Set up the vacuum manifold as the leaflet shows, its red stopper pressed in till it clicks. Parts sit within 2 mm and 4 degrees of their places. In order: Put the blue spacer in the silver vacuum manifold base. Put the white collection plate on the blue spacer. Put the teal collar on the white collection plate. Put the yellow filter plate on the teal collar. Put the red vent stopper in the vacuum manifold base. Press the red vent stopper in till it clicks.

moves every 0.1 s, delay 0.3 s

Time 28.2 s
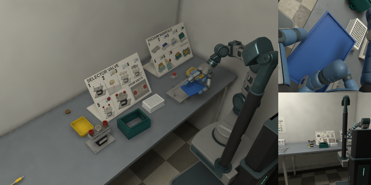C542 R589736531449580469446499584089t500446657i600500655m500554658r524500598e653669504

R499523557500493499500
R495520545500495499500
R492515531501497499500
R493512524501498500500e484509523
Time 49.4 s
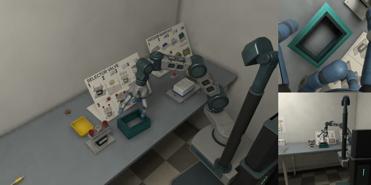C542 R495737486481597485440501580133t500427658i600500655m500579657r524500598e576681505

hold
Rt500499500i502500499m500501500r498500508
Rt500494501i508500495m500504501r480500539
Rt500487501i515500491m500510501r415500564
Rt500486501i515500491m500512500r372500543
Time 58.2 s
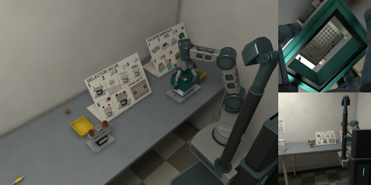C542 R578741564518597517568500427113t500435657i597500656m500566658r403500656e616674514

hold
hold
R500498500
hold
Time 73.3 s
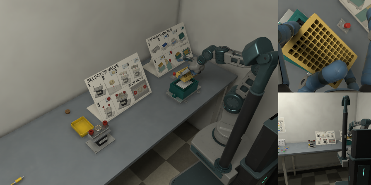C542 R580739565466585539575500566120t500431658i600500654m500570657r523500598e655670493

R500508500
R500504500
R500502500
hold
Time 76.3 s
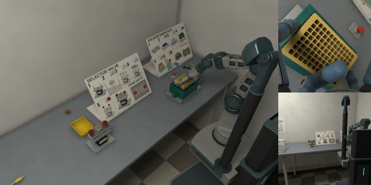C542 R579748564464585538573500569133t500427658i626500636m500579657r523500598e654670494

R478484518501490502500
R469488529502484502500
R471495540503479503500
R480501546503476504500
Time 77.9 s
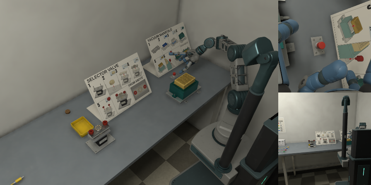C542 R576751605436576506509500600132t500428658i626500636m500579657r523500598e642683542

hold
hold
R501500500t500513500m500490501
Rt500530500m500480502
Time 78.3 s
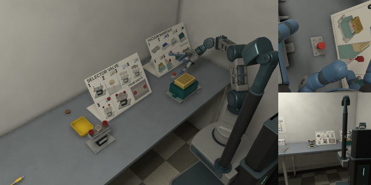C542 R576751605436577506510500600132t500428658i626500636m500579657r523500598e642683542

Rt500529500m500480502
Rt500523499m500481500
Rm500481499
Rm500481499
Rt500502500m500484499
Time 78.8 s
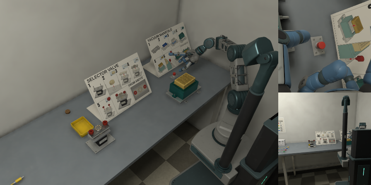C542 R576751605436577506510500600083t500458658i626500636m500559659r523500598e642683542

Rm500489499
hold
hold
hold
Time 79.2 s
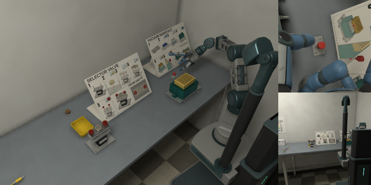C542 R576751605436577506510500600058t500463657i626500636m500540658r523500598e642683542

R496508501m500499500
R493517503
R489526504500499500500
R488530506
R488529506
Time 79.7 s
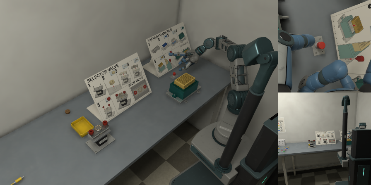C542 R575753605436577506510500600055t500463657i626500636m500537658r523500598e641684543

R490524505
R493518504
R495513503
R497508502
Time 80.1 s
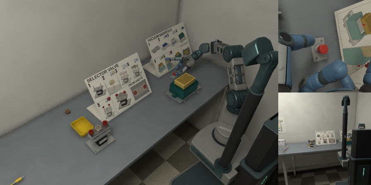C542 R570765608436577505509500600055t500463657i626500636m500537658r523500598e637688548

R498504501
R499502500
hold
hold
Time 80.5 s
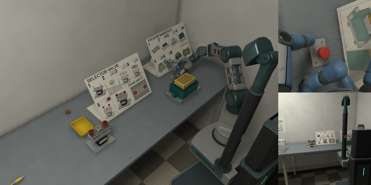C542 R569770609436577506509500600055t500463657i626500636m500537658r523500598e635690550

hold
Rt500514501m500492502
hold
Rt500516500
Rt500509499m500491500
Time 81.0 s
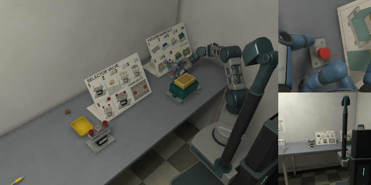C542 R568771609436577506509500600055t500463657i626500636m500537658r523500598e635690550

Rm500489499
Rm500489499
Rt500502499m500491498
Rt500503500
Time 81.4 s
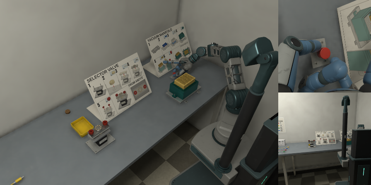C542 R568771609436577506509500600028t500480658i626500636m500527659r523500598e635690550

Rt500504499m500493498
Rt500505499m500490497
Rm500487495
Rt500505498m500485494
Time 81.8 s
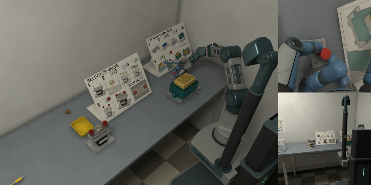C542 R568771609436577506509500600019t500481658i626500636m500519659r523500598e635690550

R500499500t500506497m500484492
R500493500t500507496
R500486500
R501480499
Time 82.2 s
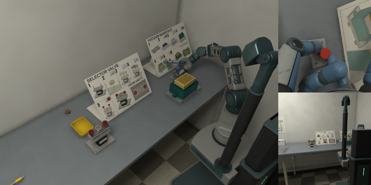C542 R568771609436577506509500600017t500481659i626500636m500517659r523500598e635690550

R504476498500499500500
R513472493500496500500
R523470487500494500500
R535472481500492500500
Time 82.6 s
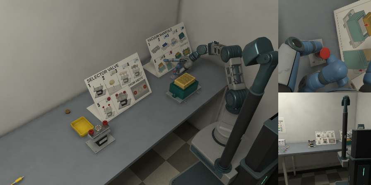C542 R569764609436577506509500600017t500480658i626500636m500516658r523500598e636687548

R542476475500489500500
R546484471499487500500e529498491
R546493469499487500500e529500492
R540505469499488500500e525500492
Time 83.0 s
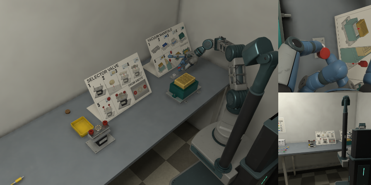C542 R580752602436577500500499600017t500480658i626500636m500516658r523500598e644683543

R530515472499490500500
R517521478499493500500
R506523485499496500500
R499520491
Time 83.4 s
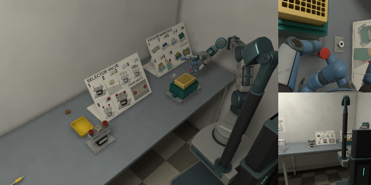C542 R597751589437577490483499598017t500480658i626500636m500516658r523500598e655682538

R497516495
R498511497
R499506499
R500503500
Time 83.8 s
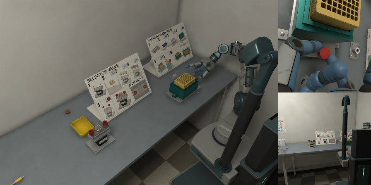C542 R600759584437576486478500597017t500480658i626500636m500516658r523500598e656683537

R500502499
hold
hold
hold
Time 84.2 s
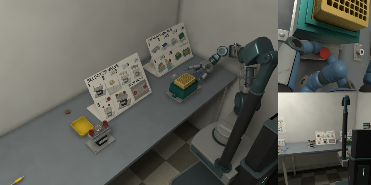C542 R599762583437576486478500597017t500480658i626500636m500516658r523500598e656683537

R498500501
R496501501
R496503501
R498504501
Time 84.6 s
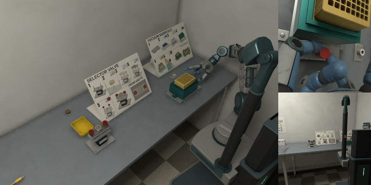C542 R599762583437577486478500597017t500480658i626500636m500516658r523500598e656683537

R500505500
R500505500
R500504500
R500504500
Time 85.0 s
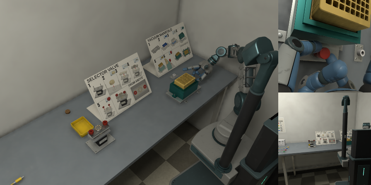C542 R598764583437577486478500597017t500480658i626500636m500516658r523500598e655684538

R500505500
R500505500
R500503500
hold
